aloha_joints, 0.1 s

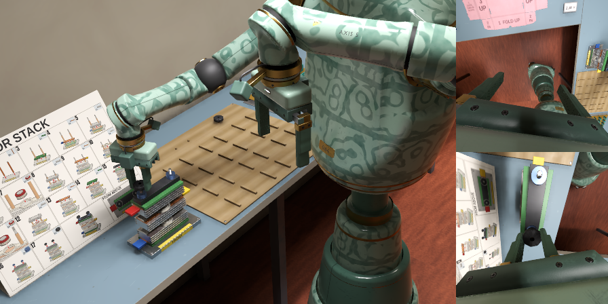R joints 53 22 -41 65 87 -122 -153, 549 -240 193, -1 0 -100, -64 77 0, 32. L joints 132 47 -110 99 158 -119 89, 427 255 527, 0 0 -100, 0 -100 0, 110. Torso joints 474. Base. Camera 880 987 1068, -36 -76 -54, -88 47 -8
[2.306, 0.820, -1.921, 1.725, 2.754, -2.070, 1.549, 1.00, 0.931, 0.380, -0.724, 1.142, 1.513, -2.138, -2.675, 0.29, 0.474, 0.000, 0.000, 0.000]

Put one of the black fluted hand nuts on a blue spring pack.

[2.305, 0.820, -1.921, 1.725, 2.754, -2.070, 1.549, 1.00, 0.926, 0.374, -0.725, 1.124, 1.492, -2.113, -2.663, 0.00, 0.474, 0.000, 0.000, 0.000]
